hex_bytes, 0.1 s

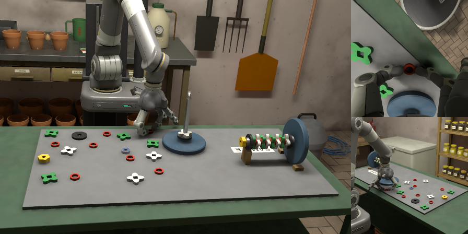R -36 698 1379, -1 100 0, 61 0 79, 26, tips 0 -26 158, 30 124 157, 0 23 160, -30 125 157. Base. Camera 713, 4 41 91, 100 -9 0

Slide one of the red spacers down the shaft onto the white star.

800800800800800800DC8800800800800800800800800800800800800800800800
